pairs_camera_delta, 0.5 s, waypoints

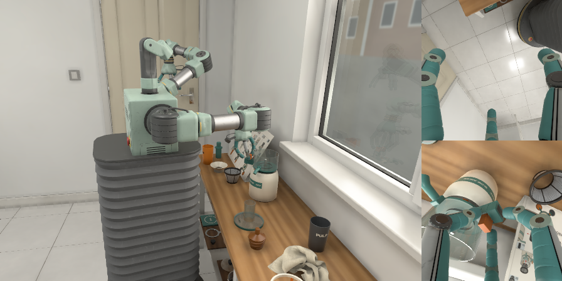R 183 74 1448, 25 93 27, -1 -28 96, 38, tips 0 -27 147, 24 14 147, -23 14 147. L -245 -306 1722, -2 95 32, 34 31 -89, 142, tips 0 82 147, 71 -41 147, -71 -41 147. Base. Camera 740, 2 -95 -32

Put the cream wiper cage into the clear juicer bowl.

R: position x=+0 y=-5 z=-1 grip=-1 thumb thumb_x=+0 thumb_y=+0 thumb_z=+0 index index_x=+0 index_y=+0 index_z=+0 middle middle_x=-1 middle_y=+1 middle_z=+0 | L: position x=+0 y=+0 z=+0 rotation rx=+0.1 ry=+0.0 rz=+0.0 | base forward=+0 left=+0 turn_left=+0.0
